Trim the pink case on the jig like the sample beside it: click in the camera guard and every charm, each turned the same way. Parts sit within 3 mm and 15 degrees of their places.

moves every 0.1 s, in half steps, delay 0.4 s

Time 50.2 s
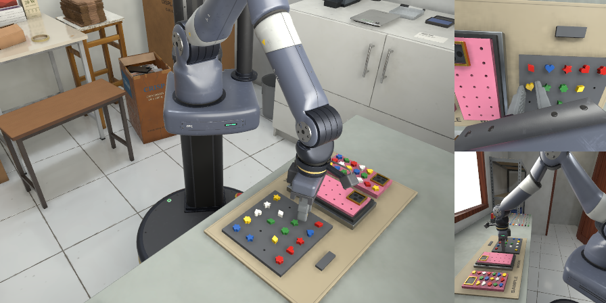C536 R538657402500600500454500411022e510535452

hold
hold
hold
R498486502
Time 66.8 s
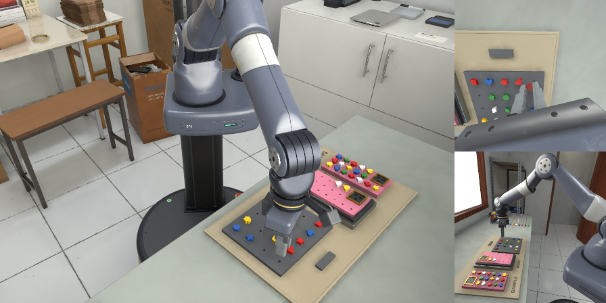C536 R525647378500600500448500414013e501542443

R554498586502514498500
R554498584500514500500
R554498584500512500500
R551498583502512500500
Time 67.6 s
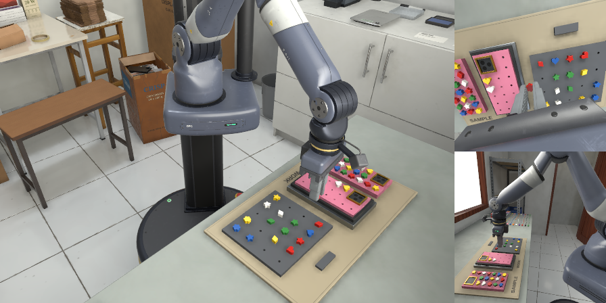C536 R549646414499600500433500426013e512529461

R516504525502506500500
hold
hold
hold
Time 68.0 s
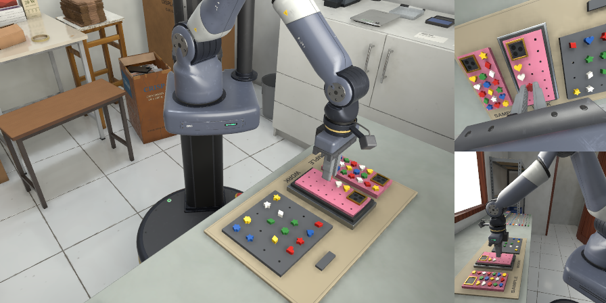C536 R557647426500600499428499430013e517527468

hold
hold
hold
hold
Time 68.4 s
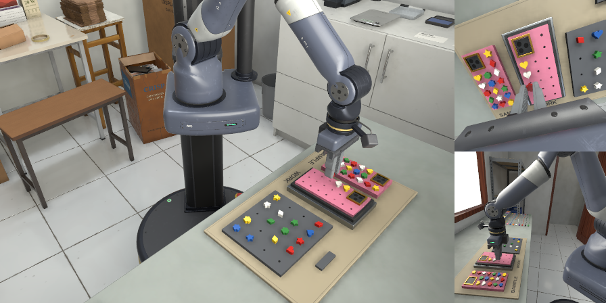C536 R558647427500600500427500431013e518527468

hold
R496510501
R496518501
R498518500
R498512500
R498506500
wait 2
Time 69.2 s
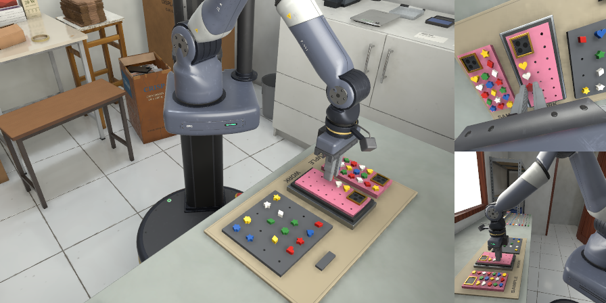C536 R557651427500600500427500431013e519528467

R498506502
R498514502
R498520502
R497526503
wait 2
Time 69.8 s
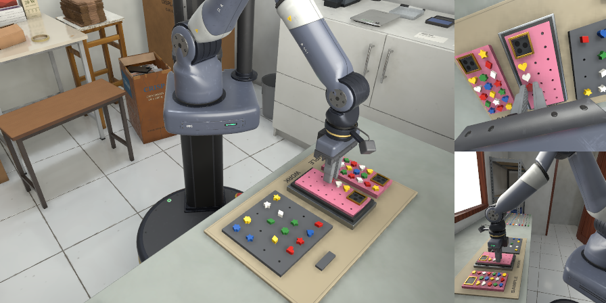C536 R557651427500600500427500431013e519529467

R498512500
R498502500500500500510
R498500500500500500504
R498496500
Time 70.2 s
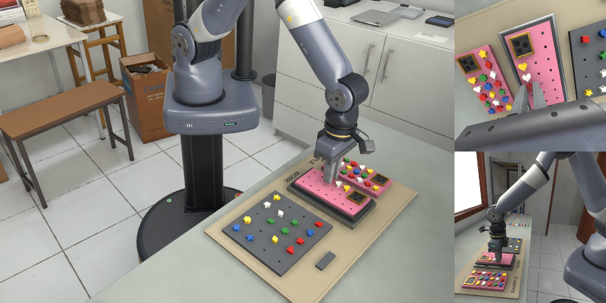C536 R557652427500600500427500431013e519529467

R498484500
R493474497500498500500
R468476478500488500500
R439486456500478500500
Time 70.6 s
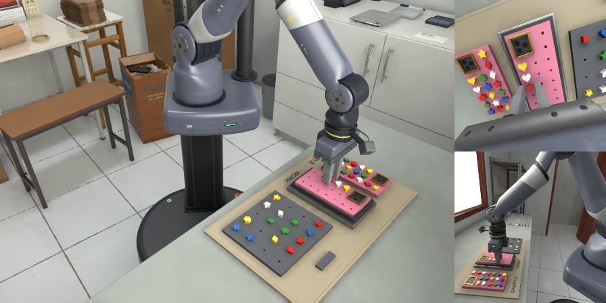C536 R557652427500600500427500431017e519529467

R419494442500470500500
R414498437500468500500
R409498434498466500500
R409500434498466500500
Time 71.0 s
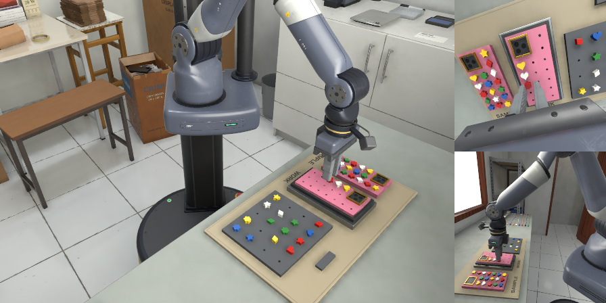C536 R553648423500600500432500427017e514527466

R409506434500466500500
R417514439500468500500
R441526458498472500500
R466534477498476502500
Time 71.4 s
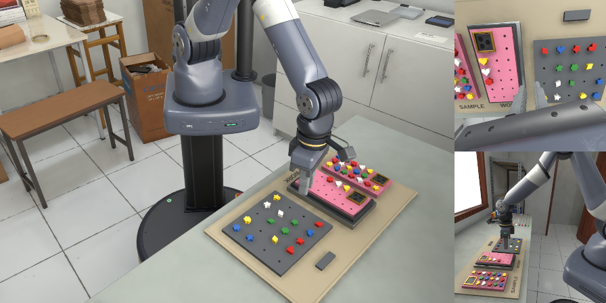C536 R534647410500600500451500413017e505527459

R488522492498486502500
hold
hold
R498498502500500500500
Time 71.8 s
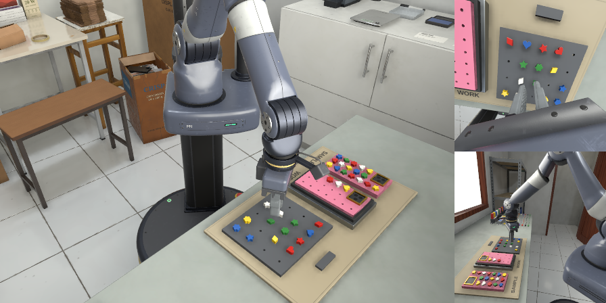C536 R519652399501600500472500404017e499531451

hold
R498504502500498500500
R501512504500492500500
R501514504500490500500
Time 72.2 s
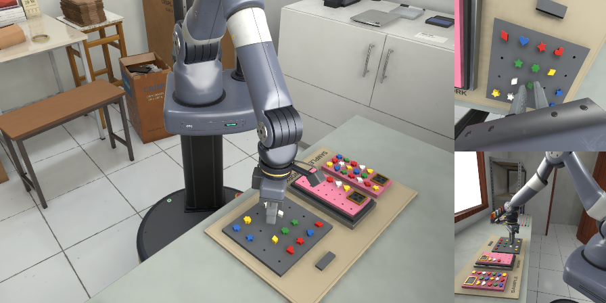C536 R519654398500600500476500403017e499532450

R500510502
R498504502
hold
hold
R500498500500500498483
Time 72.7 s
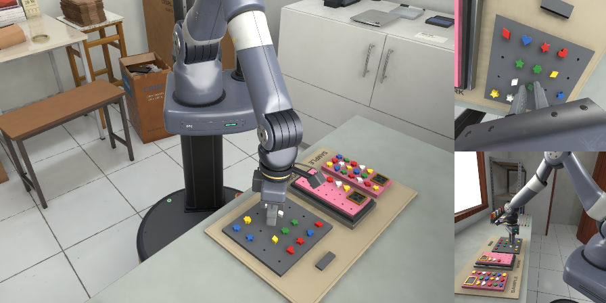C536 R519656398500600500481500402017e500533449

hold
hold
hold
hold
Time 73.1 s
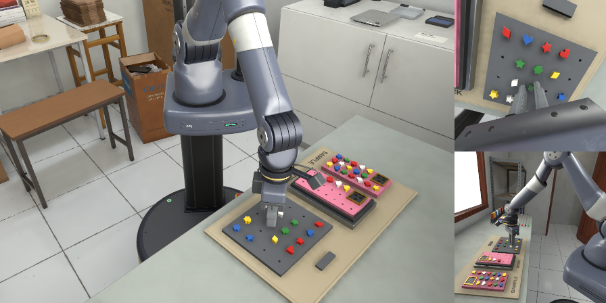C536 R519657398500600500481500402017e500533449

hold
R498484502
R501470504500502500500
R517454519500512500500
R535450537500524500500
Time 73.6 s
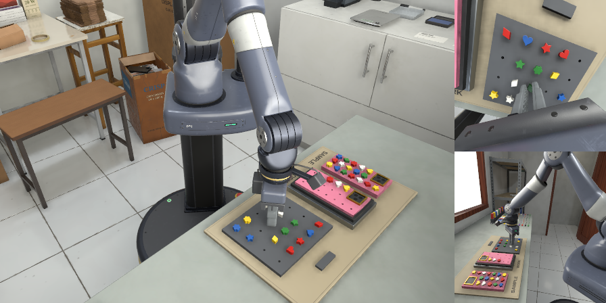C536 R519657398500600500481500402011e500533449

R558462557500532500500
R569486571502534500500
R577496577502534500500
R576498575500534500500
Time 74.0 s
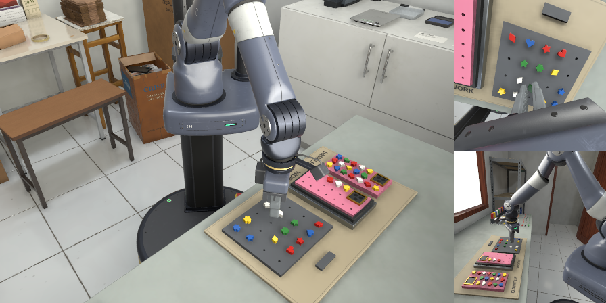C536 R525647403500600499469500405011e500528455

R578498575500536500500
R576500573500536498500
R558504559502530498500
R541506544502524498500
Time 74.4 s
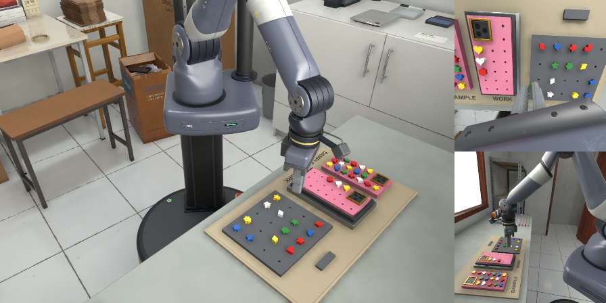C536 R542646419499600500446499416011e508525464

R519504522500514500500
R506500507500506500500
hold
hold
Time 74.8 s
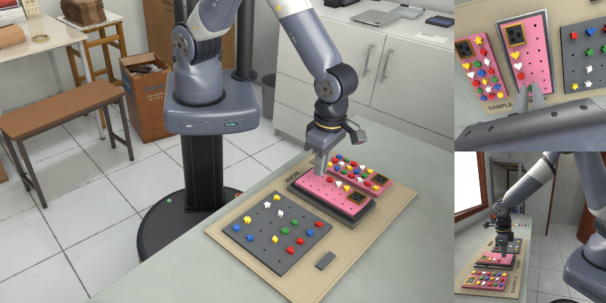C536 R553647430500600500430500428011e515524470

R498510500500498500500
R498520500
R500518500500498500500
R498510500
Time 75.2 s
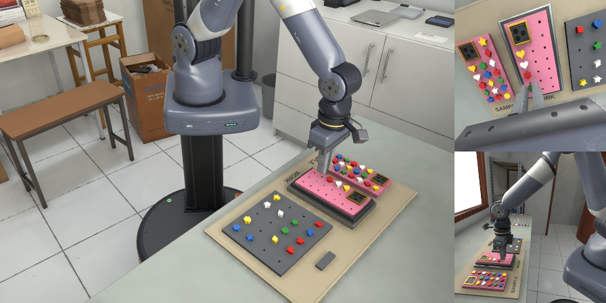C536 R554648431500600500429500430011e516525470

R498506500
hold
hold
R498506500
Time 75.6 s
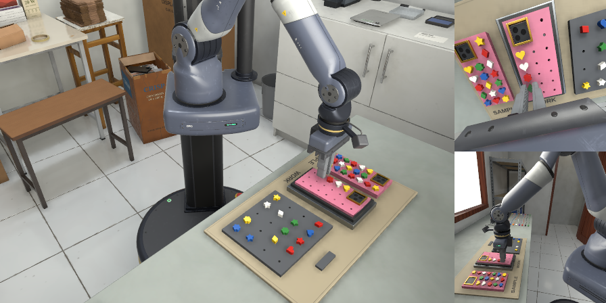C536 R554651431500600500430500429011e517527469

R498512500
R497518503
R497524503
R497524503
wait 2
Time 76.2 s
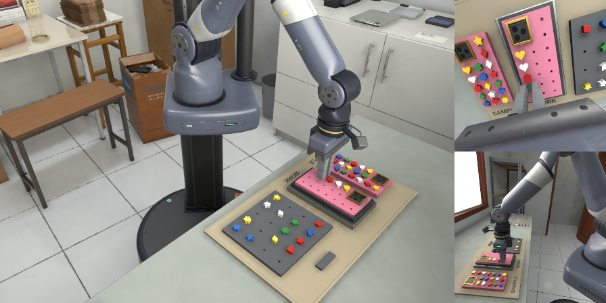C536 R554652431500600500430500429011e518527468

R498512502
R498502500500500500510
R498500500500500500504
R498496500
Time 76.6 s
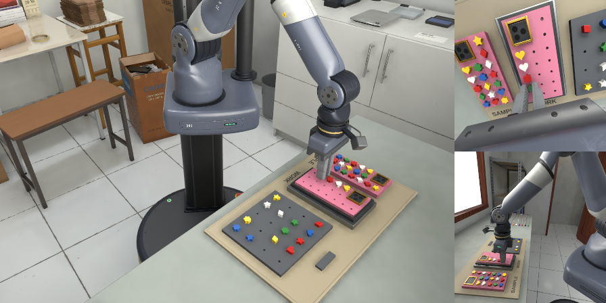C536 R554652431500600500430500429011e518527468

R498482500
R493472497
R470476476500498500500
R444486451500494500506
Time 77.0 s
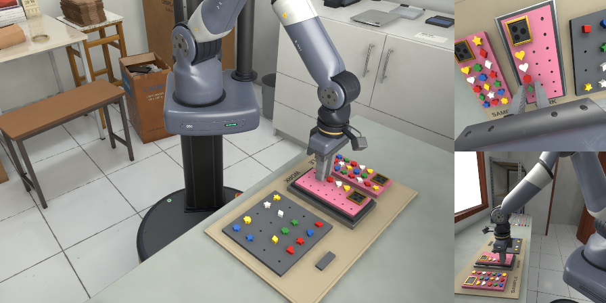C536 R554652431500600500430500429015e518527469

R433494437500494500500
R428498434500494500500
R425500433500492500500
R426500435500492500500
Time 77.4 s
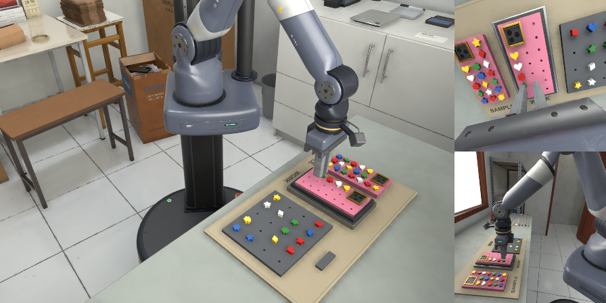C536 R548648425500600500431500428020e513525468

R428498434500494500500
R427498432498494500500
R428500434498492500500
R428500436500492500500
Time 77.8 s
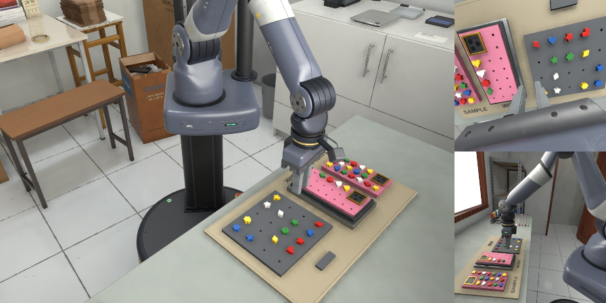C536 R531647409500600501435501424021e505526460

R428506436500494500500
R433514439498494500500
R454526459498494502500
R473532479500494502500
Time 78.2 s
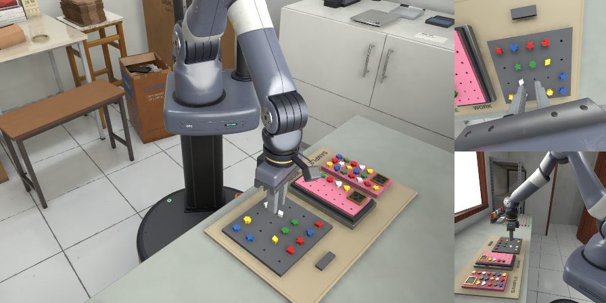C536 R515648394501600501440501420021e497529452

R488522492
hold
hold
hold
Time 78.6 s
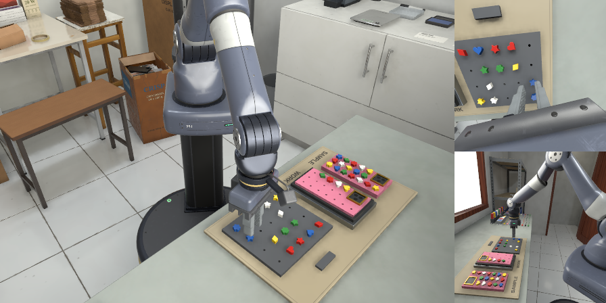C536 R506654386500600501443501418021e492535445

hold
hold
hold
hold
R500508502
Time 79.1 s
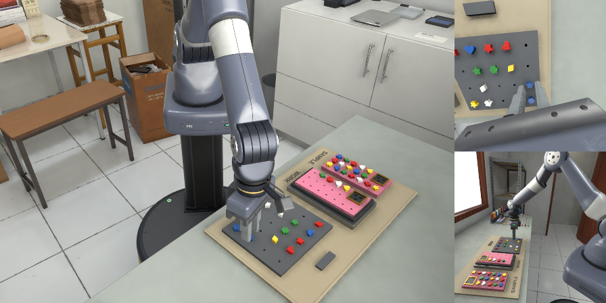C536 R506654386500600501443500418021e492536445

R500514502498502498500
R498514502
R498508502500500500500
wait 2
R498498502500500500479
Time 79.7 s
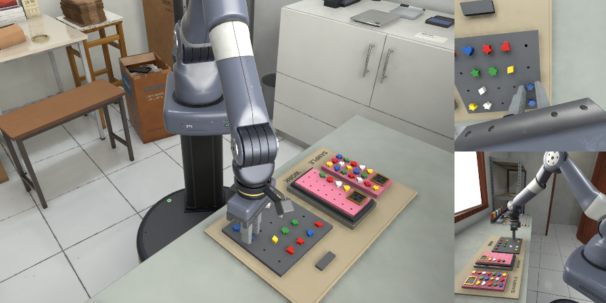C536 R506656386500600500443500418021e492537444

hold
hold
hold
hold
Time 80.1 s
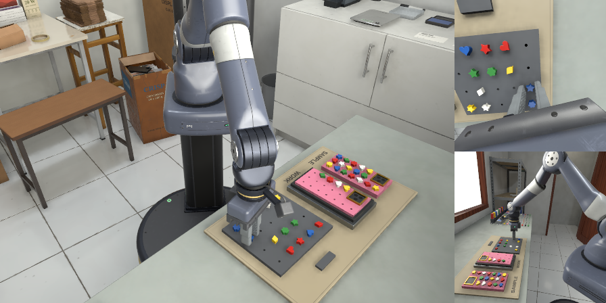C536 R506657386500600500443500418019e493537443

hold
R498484500
R501468504
R515454521
R534448542500498500500
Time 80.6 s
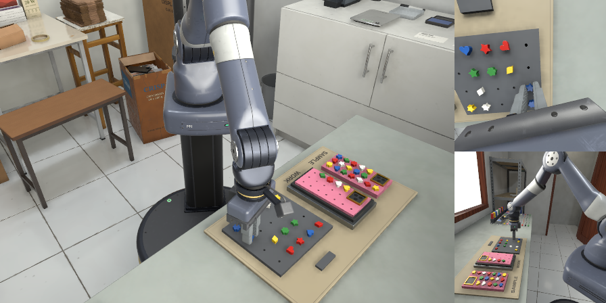C536 R506656386500600500443500418014e493537443

R548464559500496500500
R559486569500494500500
R563498572500494500500
R564498576
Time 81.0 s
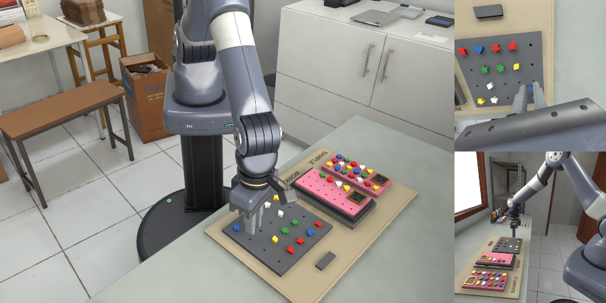C536 R510648390500600500443500418014e494531449

R562498574502496498500
R561498572502494498500
R563498572
R564500576500496500500
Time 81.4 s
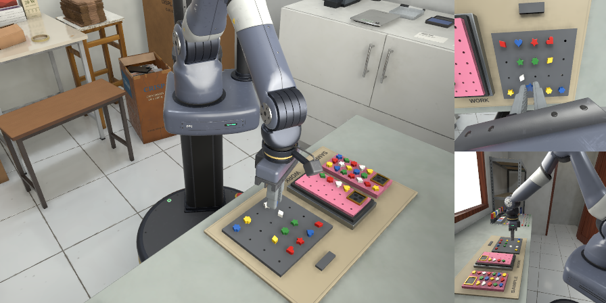C536 R524646406499600499446499416014e500526458

R562500574500496500500
R559498571500494500500
R550502558
R537506545502498498500
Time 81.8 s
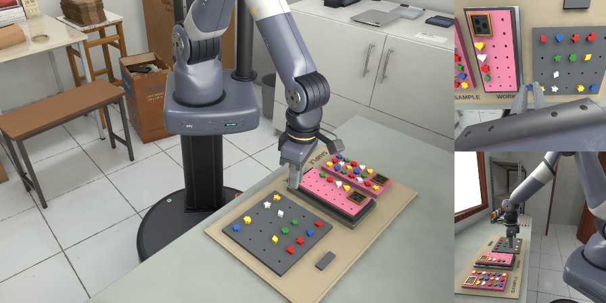C536 R538646421500600500449500414014e507523466

R517504523502498498500
R504500507
hold
hold
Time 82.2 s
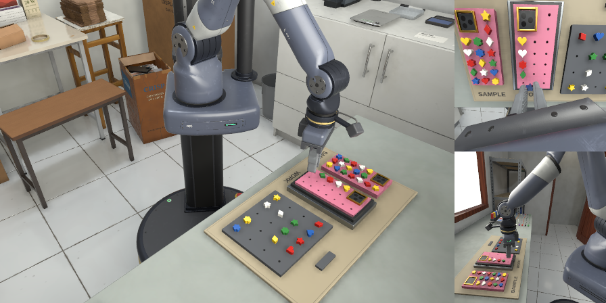C536 R550647434500600500452500412014e513522472

hold
hold
R498500498
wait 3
R498508502
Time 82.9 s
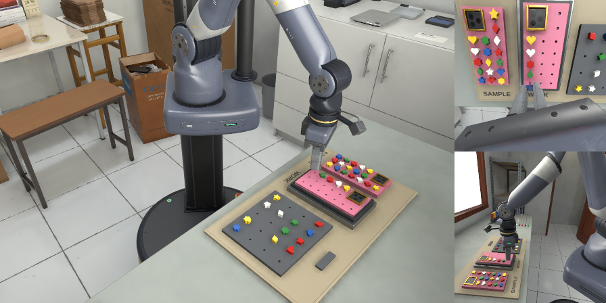C536 R550647435500600500452500412014e514522472

R498518502
R498520502
R498512500
R498506500
hold
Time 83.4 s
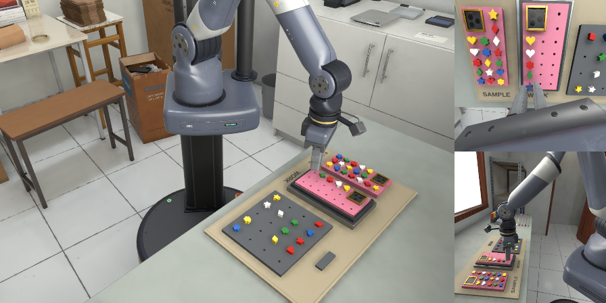C536 R550650435500600500452500412014e515523471

hold
R498506500
R496512501
R496520501
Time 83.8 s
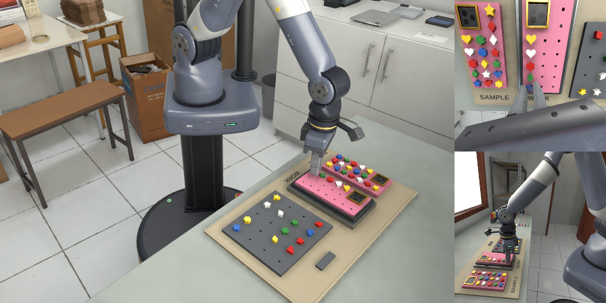C536 R550651435500600500452500412014e515524471

R496524501
R497524503
hold
hold
R498512500
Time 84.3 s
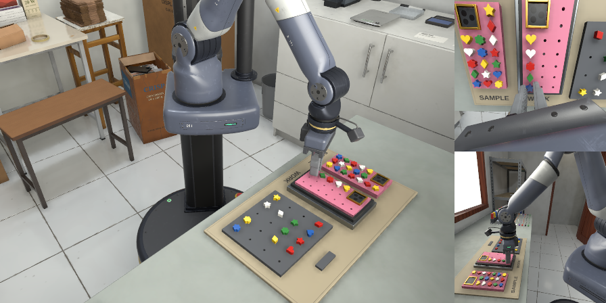C536 R550652435501600500452500412015e516525470

R498502500500498502510
R498500500500498502504
R498496500500500500500
R498482500
R493472497
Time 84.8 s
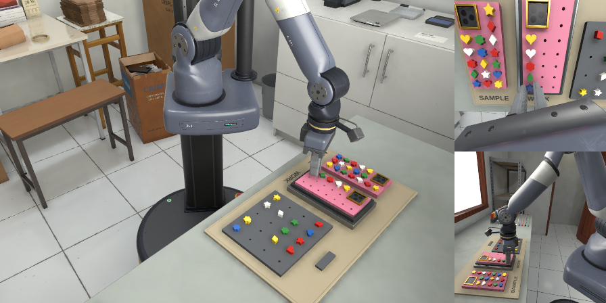C536 R550652435500600500453500412018e516525470

R467476481
R440486460500500500503
R427494451
R427498451500498500500
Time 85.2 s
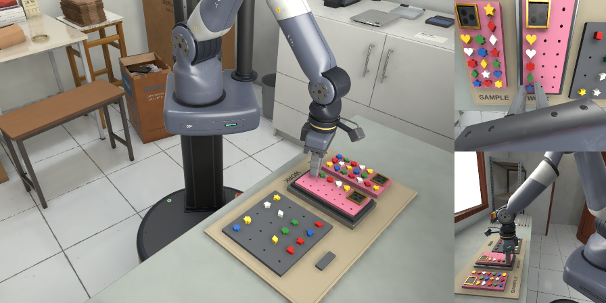C536 R550650434500600500453500412019e514523472

R428506453
R430514454
R450526468
R469534480
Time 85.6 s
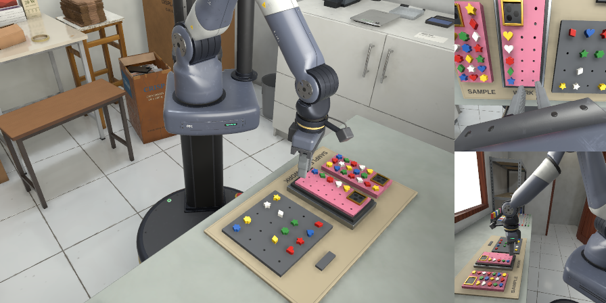C536 R536647425500600500453500412022e506522467

R486524493
hold
hold
hold
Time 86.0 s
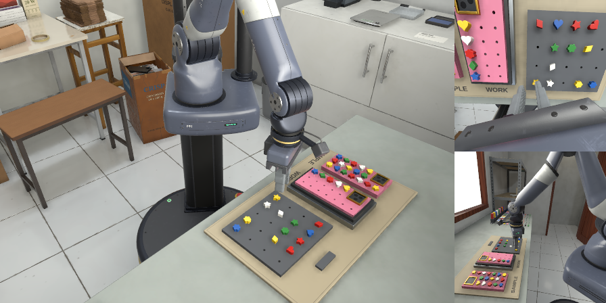C536 R525652418500600500454500411022e502525460

hold
R498508500
R498514500
R498512500500498500500
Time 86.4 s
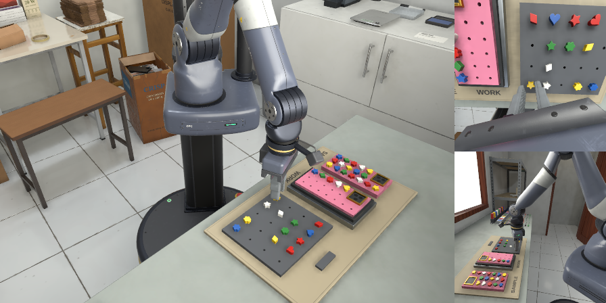C536 R524654417500600500454500411022e503525460

R498508500
hold
hold
R498498502500500500478
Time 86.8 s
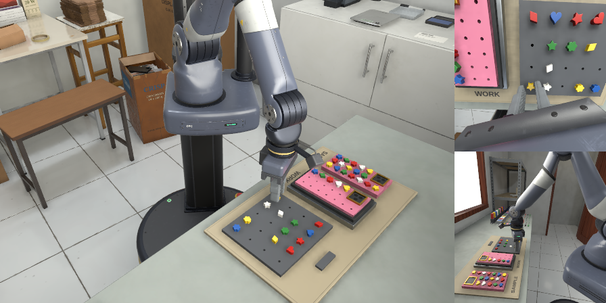C536 R524656417500600500454500411022e503527458

hold
hold
R498500500
hold
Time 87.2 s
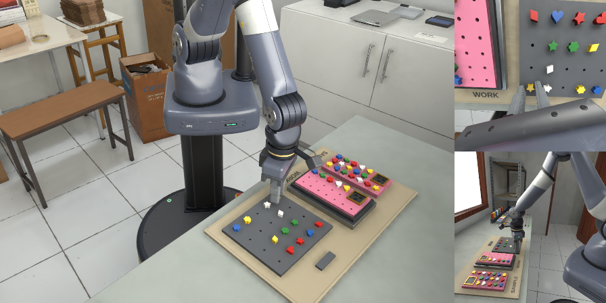C536 R524657417500600500454500411020e503527458

hold
R498486500
R502470500
R523454493500488500500
R546448486500476500500
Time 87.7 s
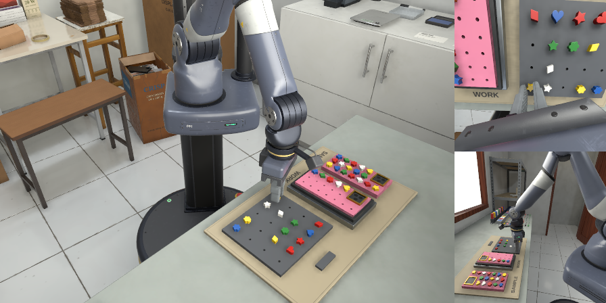C536 R524656417500600500454500411014e503527458

R567464477500468500500
R578486472500466500500
R586498471500464500500
R584500473500464498500
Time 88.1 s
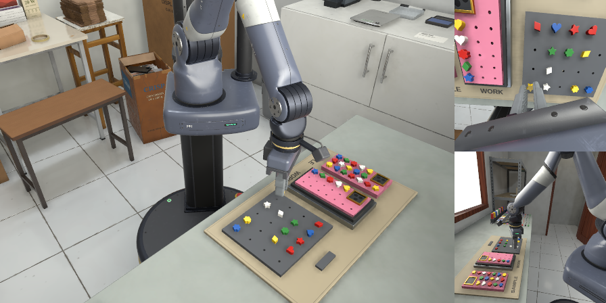C536 R531647415500600500465500406014e504524462

R584500471500466498500
R580498472500466498500
R568502476500470500500
R553506482500474500500
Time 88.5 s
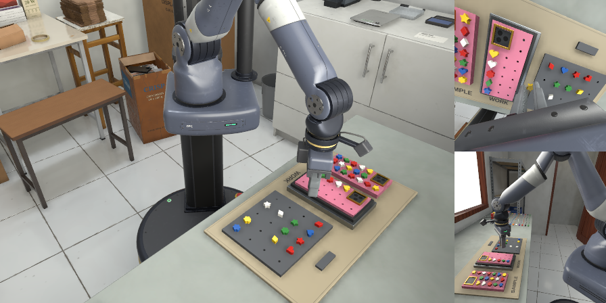C536 R547646409500600500488500401014e512530460

R529504491
R506500499500496498500
hold
hold
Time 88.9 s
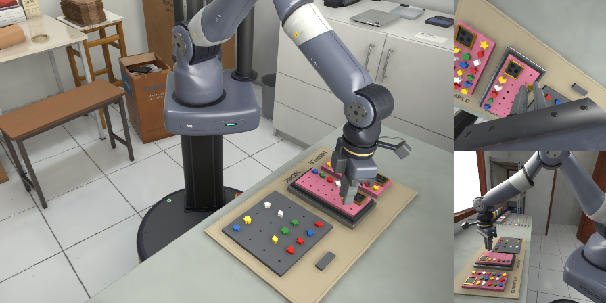C536 R563647403499600500511500401014e520539456

hold
hold
hold
hold
